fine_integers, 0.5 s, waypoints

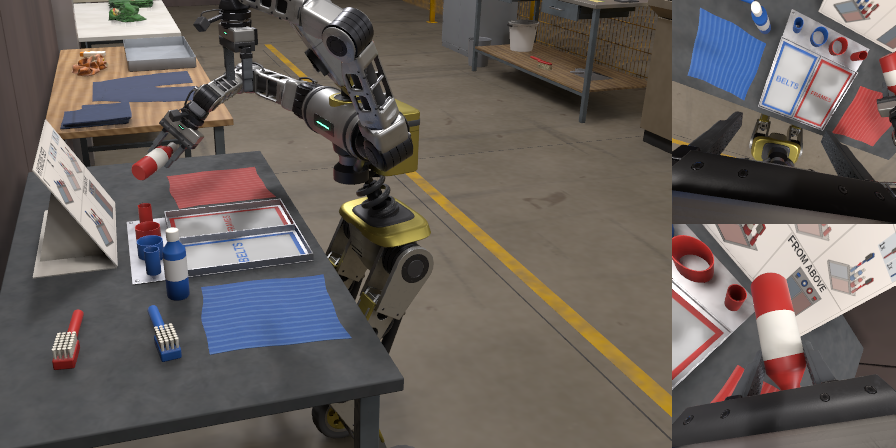R 456 -331 1010, 64 -16 -75, 57 -55 61, 49. L 339 42 1287, 0 0 -100, 0 -100 0, 110. Base. Camera 862 1665 1680, -39 -83 -40, -90 43 0
45565,-33059,100994,23071,11389,7429,4895,33919,4211,128737,-31413,5,-9,11000,0,0,0

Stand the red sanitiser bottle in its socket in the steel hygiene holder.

47682,-28315,103664,17191,16843,6428,3900,33899,4225,128740,-31419,4,-9,11000,-21,1,-1
